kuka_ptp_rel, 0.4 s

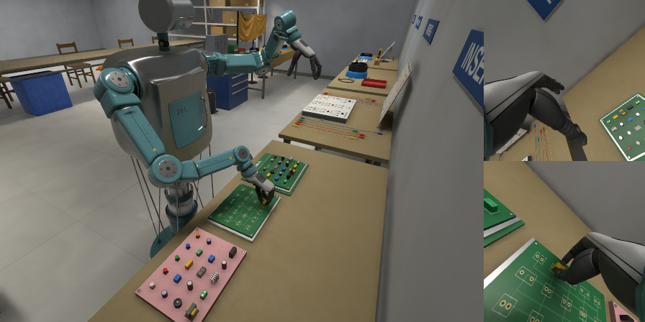R joints 45 13 -74 86 4 -74 75, 488 -18 26, 5 1 -100, 100 -3 5, 0, tips 15 35 124, 16 57 125, 6 45 63. L joints 78 60 -33 109 70 -105 34, 471 349 448, 0 0 -100, -100 0 0, 96, tips 15 12 123, 21 -106 124, 4 -106 125. Torso joints 386. Base. Camera 754 -714 682, -40 75 -53, 88 48 1

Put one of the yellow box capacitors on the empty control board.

R: PTP_REL {A1 0.00, A2 -0.01, A3 0.01, A4 0.04, A5 -0.01, A6 -0.05, A7 -0.01}
R: GRIP(7.7)
R: SET_thumb({thumb_x -1.3, thumb_y -17.9, thumb_z 4.1})
R: SET_index({index_x -3.1, index_y 16.9, index_z 4.4})
